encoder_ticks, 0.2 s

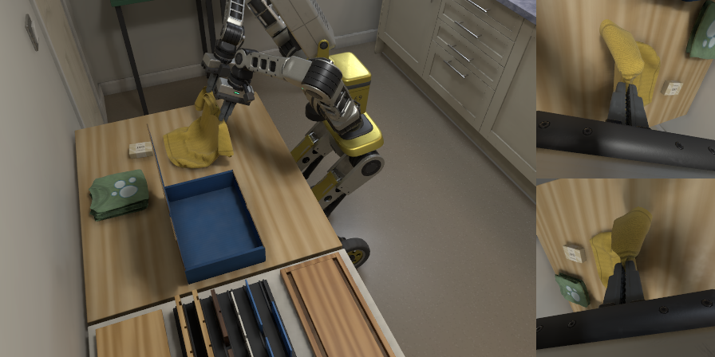R joints 148 27 -117 115 -67 69 158, 406 -78 156, 44 1 -90, -89 -15 -43, 3. L joints 152 26 -121 116 -65 67 159, 403 85 156, 44 1 -90, 89 -11 43, 3. Torso joints 232. Base. Camera 613 1231 1052, -21 -67 -71, -95 32 -2
3733,2356,719,3353,1286,2833,3848,3,3776,2346,675,3364,1311,2809,3856,3,232,0,0,2048

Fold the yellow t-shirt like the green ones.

3730,2353,720,3352,1291,2836,3843,1,3773,2349,676,3366,1315,2810,3850,1,232,0,0,2048
